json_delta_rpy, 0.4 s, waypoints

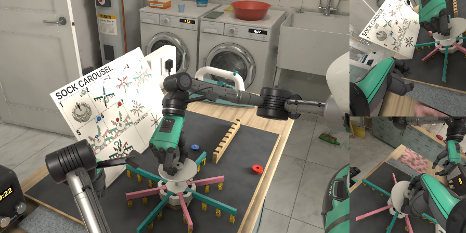R 476 0 114, -22 1 -98, 0 100 1, 13, tips 18 27 107, 18 65 108, 6 45 63, -10 43 56, -22 42 51. L 579 188 132, 0 0 -100, -61 79 0, 24, tips 15 -27 124, 23 -67 125, 6 -66 126, -10 -40 66, -22 -39 60. Base. Camera 201 556 648, 39 -76 -52, -89 -46 0

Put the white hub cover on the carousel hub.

{"right": {"position": {"x": 3.6, "y": -2.8, "z": -4.0}, "rotation": {"roll": -0.6, "pitch": -1.7, "yaw": 0.0}, "grip": 0.00, "thumb": {"thumb_x": 0.4, "thumb_y": 4.8, "thumb_z": -2.8}, "index": {"index_x": 0.9, "index_y": -6.1, "index_z": -2.3}, "middle": {"middle_x": 0.0, "middle_y": 0.1, "middle_z": 0.0}, "ring": {"ring_x": -0.2, "ring_y": 0.3, "ring_z": -0.1}, "little": {"little_x": 0.7, "little_y": -0.8, "little_z": 0.7}}, "left": {"position": {"x": 0.0, "y": 0.1, "z": -0.1}, "thumb": {"thumb_x": 0.1, "thumb_y": -0.4, "thumb_z": 0.0}, "index": {"index_x": 0.0, "index_y": -0.1, "index_z": 0.0}, "middle": {"middle_x": 0.0, "middle_y": -0.1, "middle_z": 0.0}, "ring": {"ring_x": -0.1, "ring_y": 0.1, "ring_z": -0.4}, "little": {"little_x": -0.1, "little_y": 0.0, "little_z": -0.4}}}
